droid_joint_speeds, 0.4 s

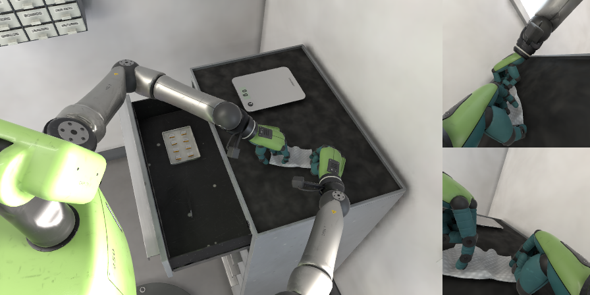R joints 75 1 -97 45 -8 19 107, 682 198 173, 6 65 -76, 57 60 56, 0, tips 21 44 80, 18 43 122, 6 43 74, -10 40 66, -22 38 60. L joints 54 61 -62 115 46 -49 36, 559 211 182, 20 -9 -98, -89 39 -22, 23, tips 14 -21 124, 15 -73 126, 6 -44 74, -10 -40 66, -21 -40 59. Camera 230 -289 1049, 18 56 -81, 95 -30 0

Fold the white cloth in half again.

[0.00, 0.00, 0.00, -0.01, 0.00, 0.00, 0.00, 1.00, 0.000, 0.000, 0.000, 0.002, -0.004, -0.004, 0.000, 0.000, 0.000, 0.000, 0.000, 0.000, 0.000, 0.000, 0.000, 0.00, -0.02, -0.01, -0.03, 0.00, 0.01, -0.01, 0.76, 0.003, 0.002, 0.002, 0.000, 0.000, 0.000, 0.000, 0.000, 0.000, 0.000, 0.000, 0.000, 0.000, 0.000, 0.000]
